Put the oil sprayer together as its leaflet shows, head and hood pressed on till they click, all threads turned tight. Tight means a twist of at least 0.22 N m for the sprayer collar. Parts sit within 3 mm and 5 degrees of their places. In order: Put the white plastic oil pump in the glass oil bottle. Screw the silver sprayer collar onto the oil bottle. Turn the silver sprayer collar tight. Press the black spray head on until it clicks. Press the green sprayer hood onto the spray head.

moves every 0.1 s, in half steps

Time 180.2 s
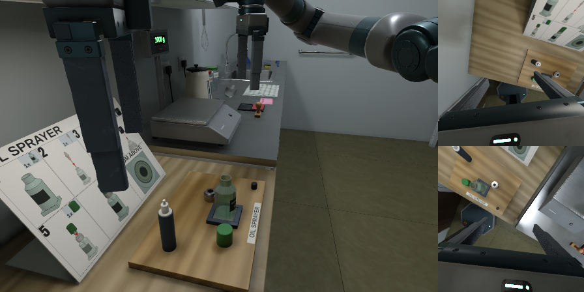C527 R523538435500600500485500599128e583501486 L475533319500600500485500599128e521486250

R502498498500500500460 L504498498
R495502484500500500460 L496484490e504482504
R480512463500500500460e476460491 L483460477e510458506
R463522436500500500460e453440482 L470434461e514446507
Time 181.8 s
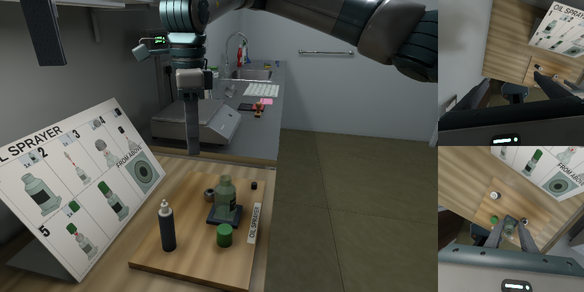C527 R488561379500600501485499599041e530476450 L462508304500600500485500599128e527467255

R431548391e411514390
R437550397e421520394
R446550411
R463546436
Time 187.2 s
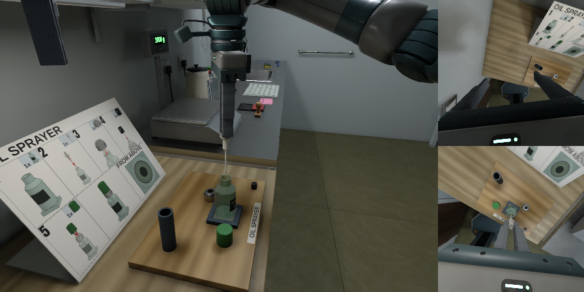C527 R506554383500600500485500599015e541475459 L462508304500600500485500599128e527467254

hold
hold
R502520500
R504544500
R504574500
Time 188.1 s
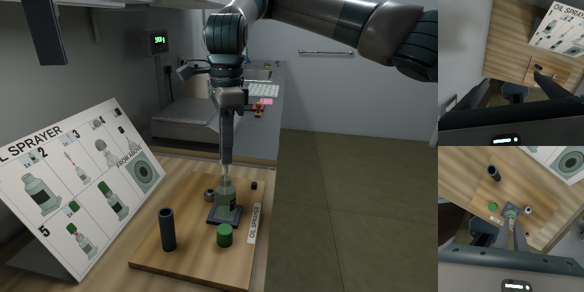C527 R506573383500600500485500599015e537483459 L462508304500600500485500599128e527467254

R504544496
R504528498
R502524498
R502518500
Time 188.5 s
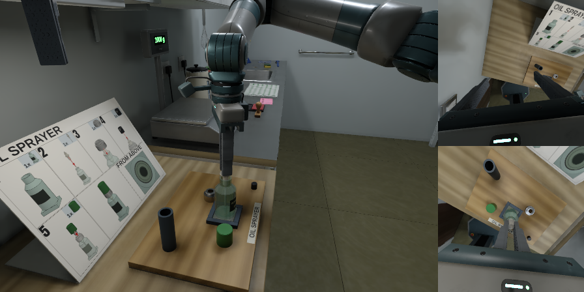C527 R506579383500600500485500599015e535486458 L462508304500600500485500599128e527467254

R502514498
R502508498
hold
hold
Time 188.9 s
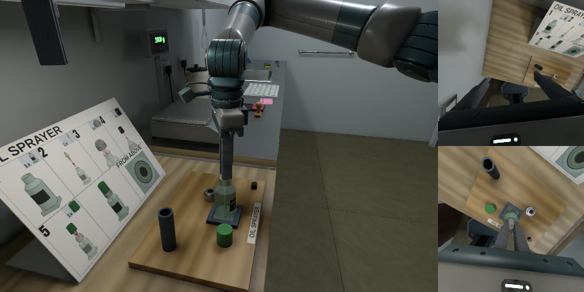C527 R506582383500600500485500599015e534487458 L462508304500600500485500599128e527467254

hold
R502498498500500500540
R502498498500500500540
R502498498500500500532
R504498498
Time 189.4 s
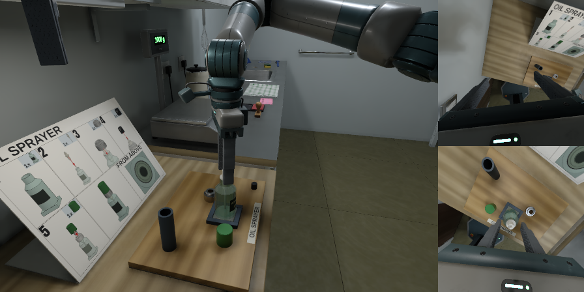C527 R506582383500600500485500599055e534487458 L462508304500600500485500599128e527467254

R504486498500508500500
R502464500500520500500
R496440510500532500500
R487426529500540500500e533474522
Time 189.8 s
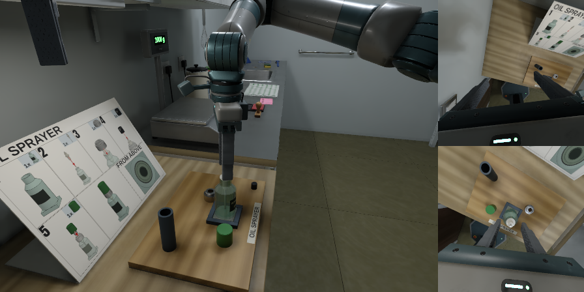C527 R506577383500600500494500600058e536485459 L462508304500600500485500599128e527467254

R476444549500542500500e537484526
R467486566500542500500e535512532
R465534570502542500500e523548531
R467570562502542500500
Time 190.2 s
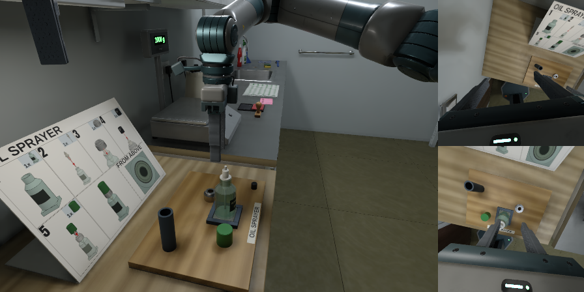C527 R502571392500600499516501599058e543486465 L462508304500600500485500599128e527467254

R476590547502542500500
R484600531500540500500
R491598520500540502500
R498588510500540502500e486548495
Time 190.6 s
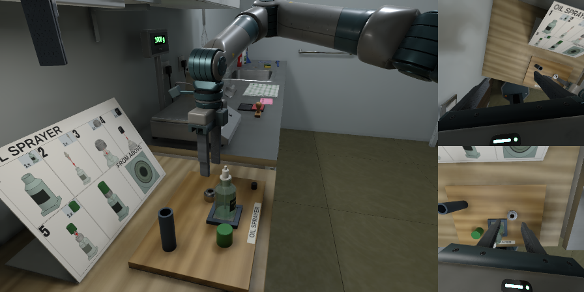C527 R497589400501600500543500590058e542495467 L462508304500600500485500599128e527467254

R500570504502534502500e486546495
R502550502
R502530500500510502500
hold
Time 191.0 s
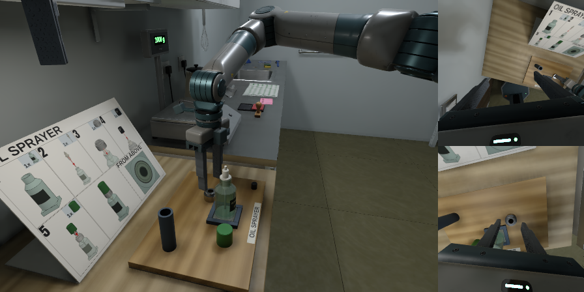C527 R496600401500600500556500583058e541502466 L462508304500600500485500599128e527467254

hold
hold
hold
hold
R502516498
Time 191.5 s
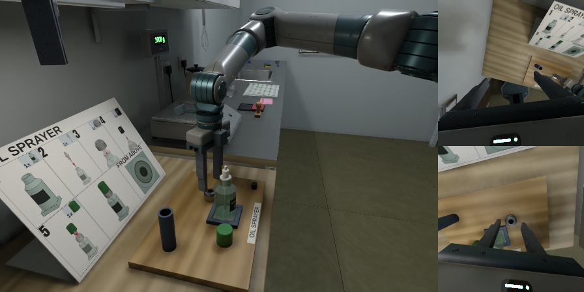C527 R496600401500600500557500582058e541502467 L462508304500600500485500599128e527467254

R502534498
R504552498
R504556498
R504544498
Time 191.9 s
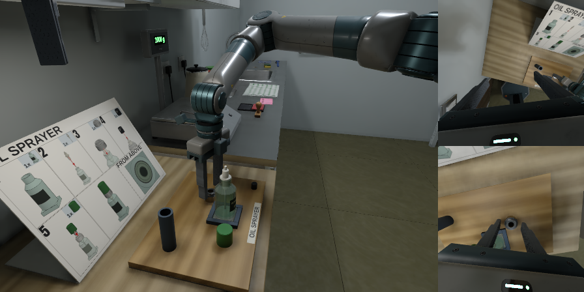C527 R496608401500600500557500582058e540505465 L462508304500600500485500599128e527467254

R504528498
R502512498
hold
hold
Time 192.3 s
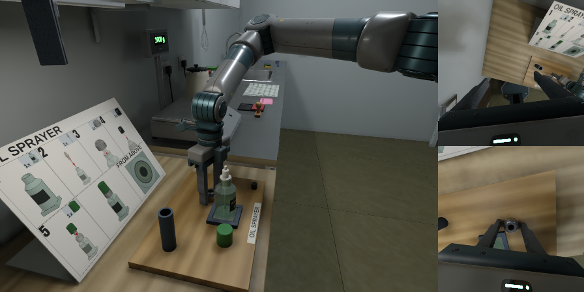C527 R497612401500600500557500582058e539507465 L462508304500600500485500599128e527467254

R502498498500500500460
R502498498500500500460
R502498498500500500460
R502496498500500500490
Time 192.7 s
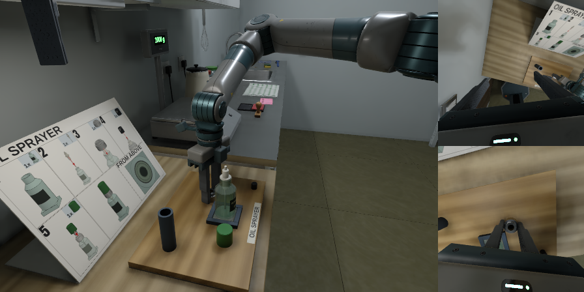C527 R496612401500600500557500582038e539507465 L462508304500600500485500599128e527467254

R502492498500496500490
R502472498500482500490
R502444498500468500500e504476500
R504412494500458500500e512462507
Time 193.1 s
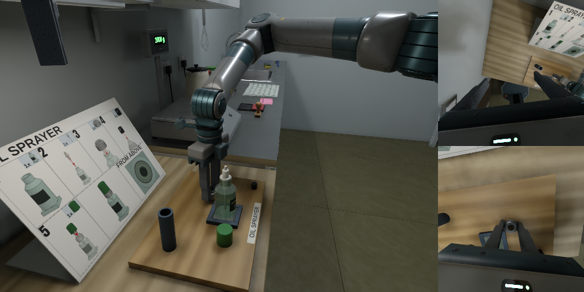C527 R496608401500600499549501587038e540505465 L462508304500600500485500599128e527467254

R506390490502452500500e514454509
R511378484502452500500e510452502
R515378477502452500500e506448498
R520380467500452498500
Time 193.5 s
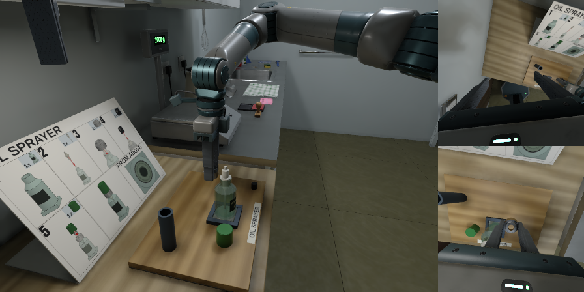C527 R497592399499600500526500596038e543497467 L462508304500600500485500599128e527467254

R524384457500450498500
R531392443500450498500
R535406434500452500500
R537442432500452500500
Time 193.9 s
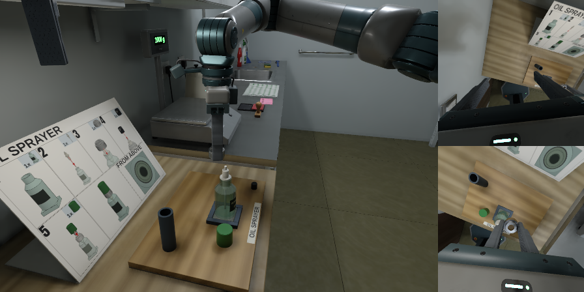C527 R502571391500600500494500600038e541489465 L462508304500600500485500599128e527467254

R533480438500454500500
R524510459500468498500e471492475
R511518479
R506514494
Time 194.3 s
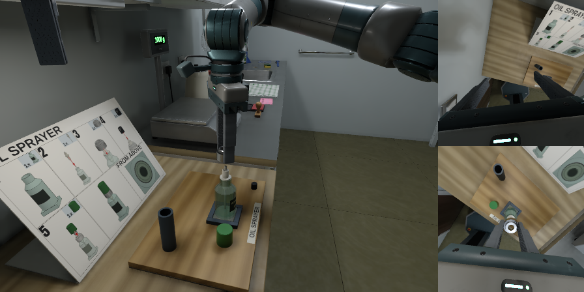C527 R506569383500600500473500596038e537487460 L462508304500600500485500599128e527467254

R504506498
hold
hold
hold
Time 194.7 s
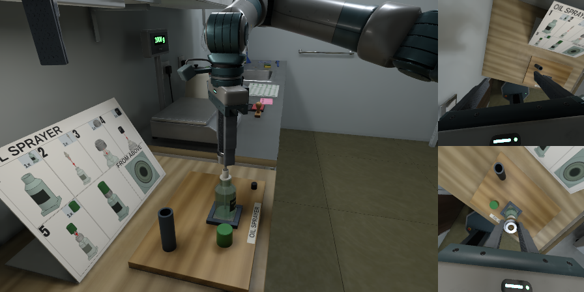C527 R506570383500600500473500596038e537487460 L462508304500600500485500599128e527467254

hold
hold
hold
hold
R502520500
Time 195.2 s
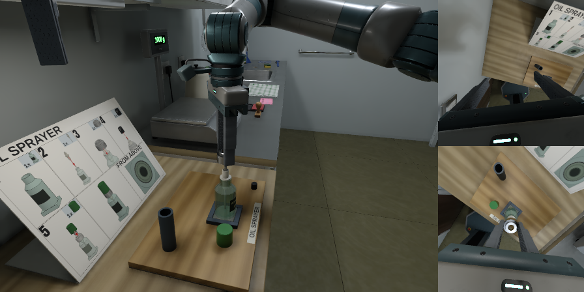C527 R506570383500600500473500596038e537487460 L462508304500600500485500599128e527467254

R504540500
R504548500
R502540498
R502528498
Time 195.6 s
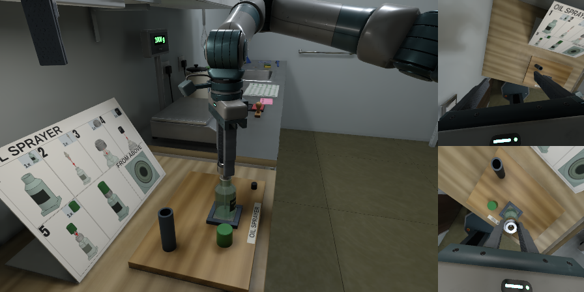C527 R506578383501600500473500596038e535491460 L462508304500600500485500599128e527467254

R502522498
R502518498
R502516498
R502516498
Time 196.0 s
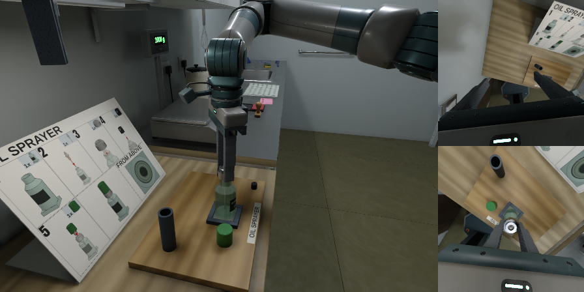C527 R506581383500600500473500596038e535493460 L462508304500600500485500599128e527467254

R502516498
R504510498
hold
hold
hold
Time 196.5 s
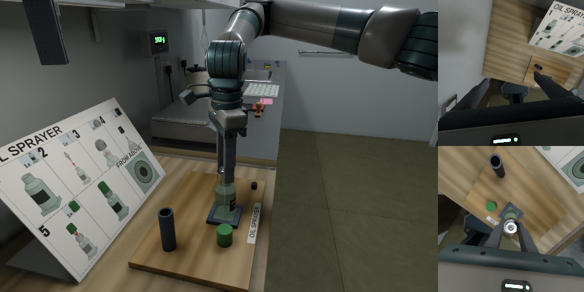C527 R506582383500600500473500596038e535493460 L462508304500600500485500599128e527467254

R504500500
R504492500
R504490498
R504488496
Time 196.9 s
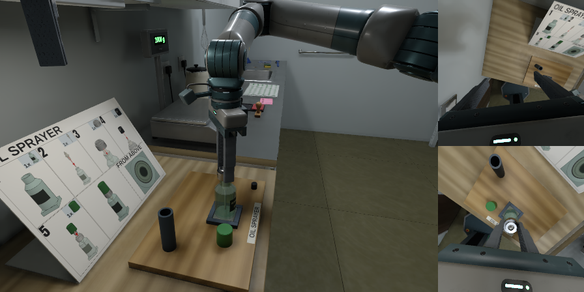C527 R506582383500600500473500596038e535493460 L462508304500600500485500599128e527467254

R504490496
hold
R502500498
R502508498e494500494
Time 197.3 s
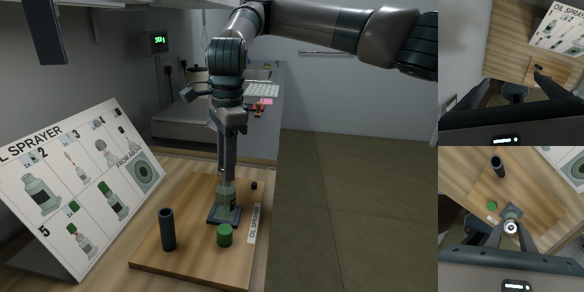C527 R506581383500600500473500596038e535493460 L462508304500600500485500599128e527467254

R502514498e492500492
R502514498
hold
R504502498
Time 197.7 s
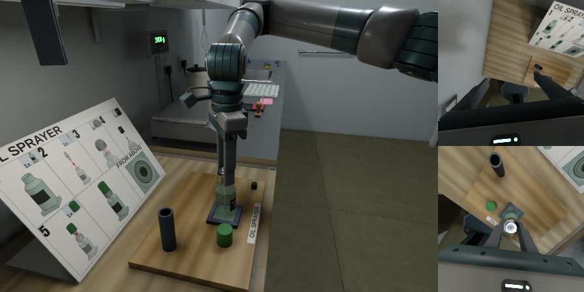C527 R506583383500600500473500596038e534493459 L462508304500600500485500599128e527467254

hold
hold
hold
R502498498500498500510
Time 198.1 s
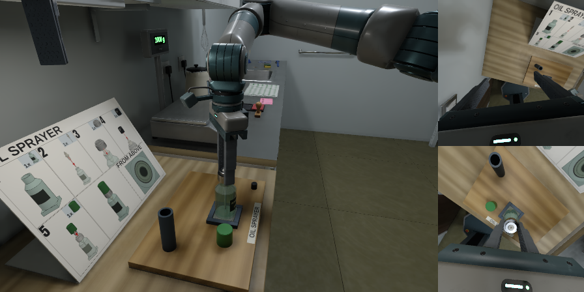C527 R507583383500600500473500596038e534493459 L462508304500600500485500599128e527467254

R502498498500498500509
hold
hold
R502498498500500500460
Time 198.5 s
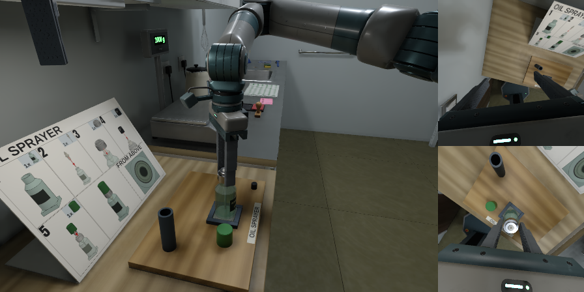C527 R506584383500600500472500596038e534493459 L462508304500600500485500599128e527467254

R502498498500500500460
R502498498500500500490
R502498498500500500490
R502498498500500500490
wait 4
R504498498500544500500
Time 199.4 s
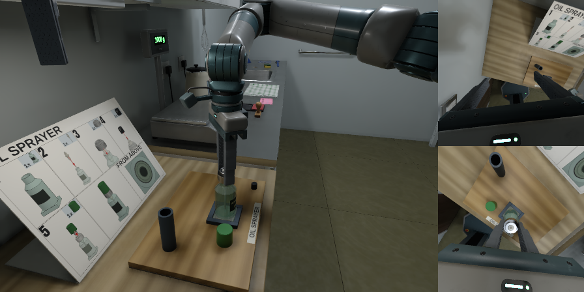C527 R506584383500600500473500596038e534493459 L462508304500600500485500599128e527467254

R504500496500586500500
R504500496500620500500e496502496
R504500496500628500500
R502500496500630500500
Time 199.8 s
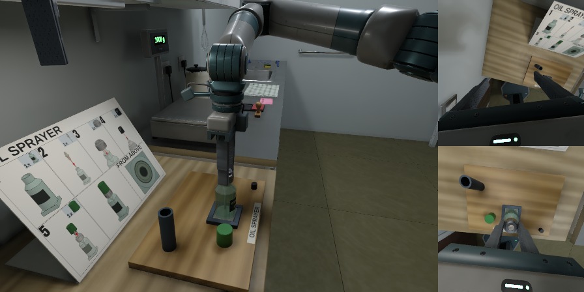C527 R506584383500600500539500592038e534493459 L462508304500600500485500599128e527467254

R502500496500630498500e496502498
R502500496500628498500
R502500498500628500500
R502500498500630500500e498500498
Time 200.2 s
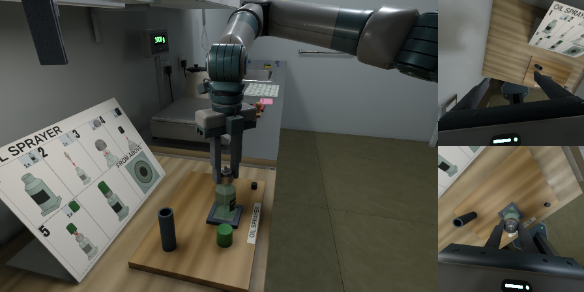C527 R506584382500600500592500539038e534494459 L462508304500600500485500599128e527467254

R502500498500630500500
R502500498500630500500
R500500498500630500500e494500494
R500500498500630500500
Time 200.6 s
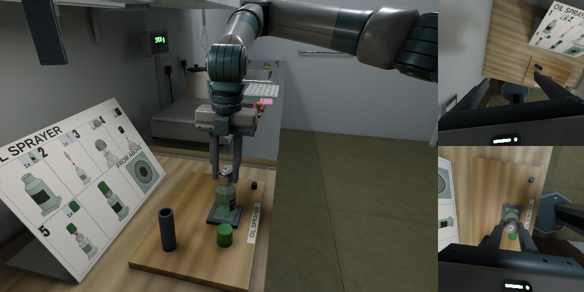C527 R506584382500600500593500463038e534494459 L462508304500600500485500599128e527467254

R500500498500630500500
R500500498500630500500e498502500
R500500498500630500500
R502500498500630500500
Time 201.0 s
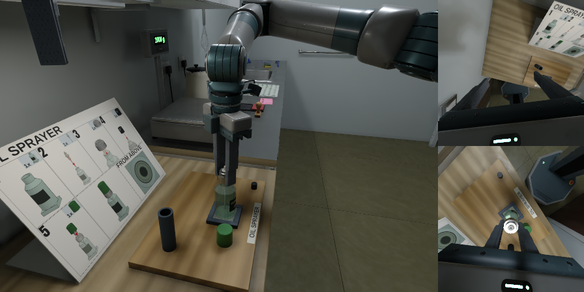C527 R506584383500600500541500409038e534493459 L462508304500600500485500599128e527467254

R502500498500630500500e500500502
R502500500500628500500
R502500500500628500500
R502500500500630500500e498502498
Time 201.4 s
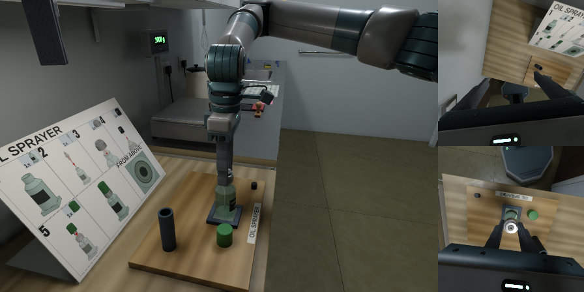C527 R506584383500600500475500403038e534494459 L462508304500600500485500599128e527467254

R502500500500630500500
R502500500500630500500
R504500500500630500500e498498496
R504500498500630500500
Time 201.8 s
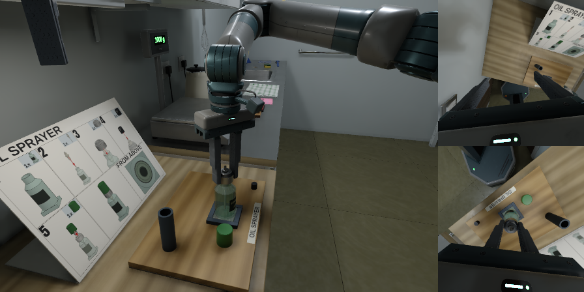C527 R506584383500600500410500457038e534494459 L462508304500600500485500599128e527467254

R504500498500622500500
R502500498500586500500
R502500498500546500500
hold
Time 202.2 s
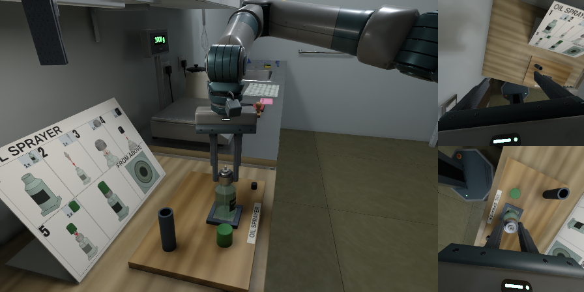C527 R506584383500600500400500502038e534494459 L462508304500600500485500599128e527467254

hold
hold
R502500500500498500510
R502500500500498500509
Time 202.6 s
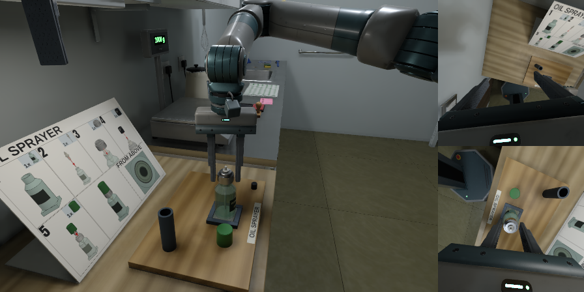C527 R506584383500600500400500504048e534494459 L462508304500600500485500599128e527467254

R502498498500492500500
R504496498500456500500
R504496498500412502500e500498500
R504496498500380502500
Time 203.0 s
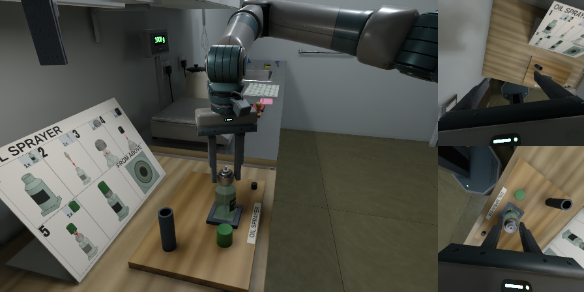C527 R506584383500600500402500482047e534494460 L462508304500600500485500599128e527467254

R502498498500368502500e498496498
R502498496500366500500
R502498496500364500500
R502498496500364500500e494500494
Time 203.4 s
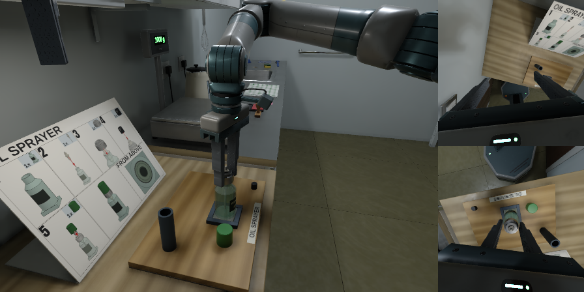C527 R506584383500600500453500412047e534494459 L462508304500600500485500599128e527467254

R502498498500364500500
R502498498500364500500
R502498498498364500500e500500500
R502498498498366500500
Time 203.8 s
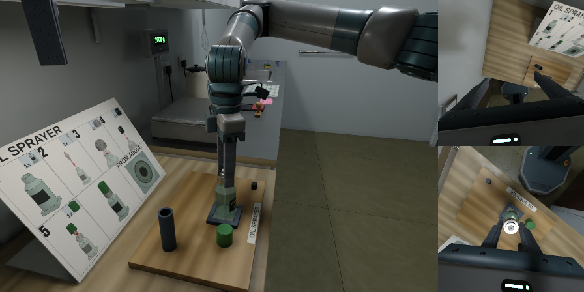C527 R506584383500600500522500402047e534494459 L462508304500600500485500599128e527467254

R502498498500366500500
R502496498500366502500e498500498
R502498498500364500500
R502498498500364500500e496496496
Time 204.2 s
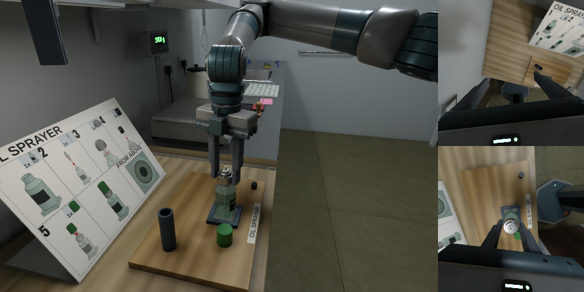C527 R506584383500600500590500457047e534494459 L462508304500600500485500599128e527467254

R502498498500364500500
R504498498498366500500
R504498498498366500500e498498496
R504498498500366500500
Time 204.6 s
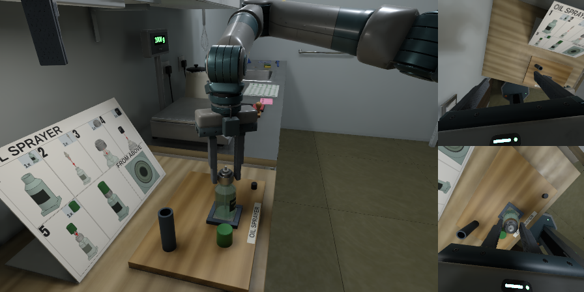C527 R506584383500600500597500525047e534494460 L462508304500600500485500599128e527467254

R502496498500364502500
R502496498500364500500e496498496
R502498498500364500500
R502498498500366500500
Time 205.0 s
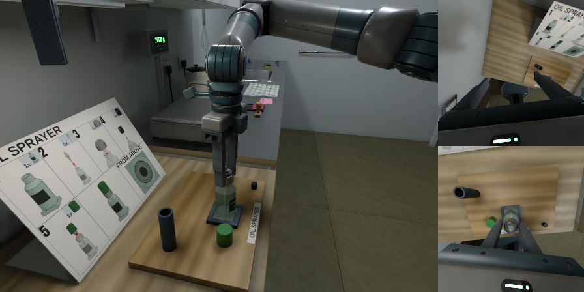C527 R506584383500600500539500592047e534493459 L462508304500600500485500599128e527467254

R502498498500366500500e496502498
R502498498500364500500
R502498498500364500500e494496494
R504498498500364500500
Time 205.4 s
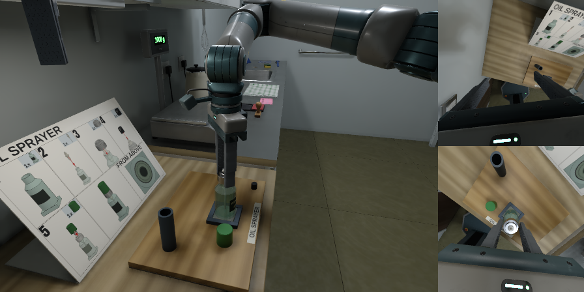C527 R506584383501600500470500595047e534494459 L462508304500600500485500599128e527467254

R502498498500372502500
R502498498500410502500
hold
R502498498500486500500
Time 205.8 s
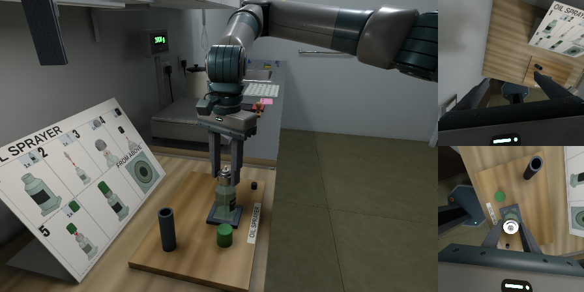C527 R506584383500600500422500563047e534494459 L462508304500600500485500599128e527467254

R504498498500498500460
R504498498500500500460
R502498498500500500460
R502498498500500500490
R502498498500508500490e498494498
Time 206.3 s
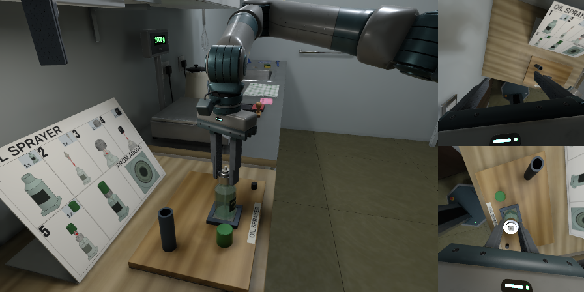C527 R506584383500600500421500562038e534494459 L462508304500600500485500599128e527467254

R502498498500544500490e498494498
R502498498500588500500
R502498498502620500500
R502498498500632500500e498498498
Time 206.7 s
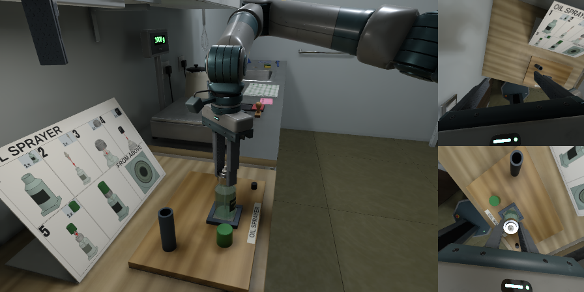C527 R506584383500600500452500588038e534494459 L462508304500600500485500599128e527467254

R504498498500634500500
R504498498500636500500
R504498498500636498500
R502498498500636498500e498502500
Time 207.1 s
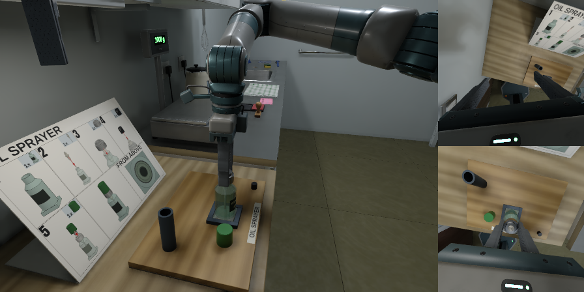C527 R506584383500600500521500598038e534494459 L462508304500600500485500599128e527467254

R502498498500636498500
R502498498500634500500e498496498
R504498498500634500500
R504498498500634500500
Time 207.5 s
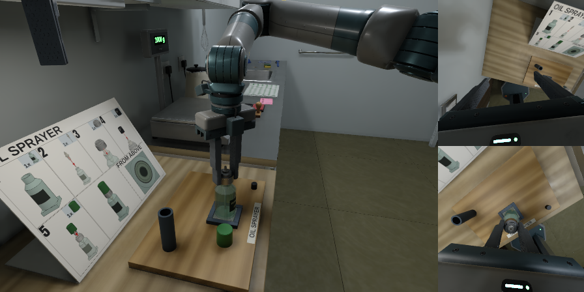C527 R506585383500600500590500544038e534494459 L462508304500600500485500599128e527467254

R502498498500636498500e496500496
R502498498500636498500
R502498498500636498500
R504498498500636500500e498500498
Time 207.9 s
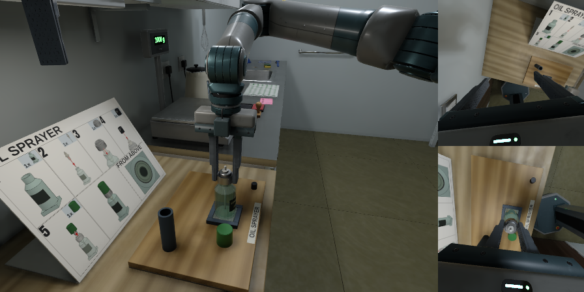C527 R506585383500600500594500466038e534494459 L462508304500600500485500599128e527467254

R504498498500636500500
R504498498500636500500
R502498498500636500500e496502496
R502498498500636500500
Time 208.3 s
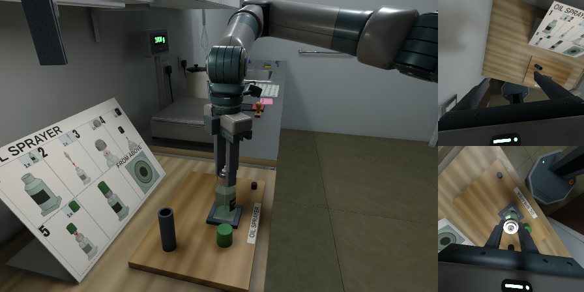C527 R506585383500600500540500408038e534494459 L462508304500600500485500599128e527467254

R502498498500634500500
R502498498500634500500e496502496
R502498498500634500500
R502498498500636500500
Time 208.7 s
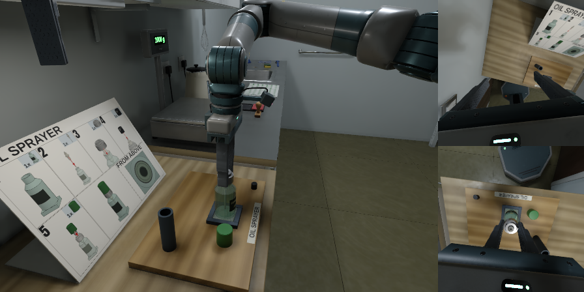C527 R506585383500600500462500408038e534494459 L462508304500600500485500599128e527467254

R502498498500636500500e496502496
R502498498500636500500
R502498498500636500500e498498498
R502498498500628500500
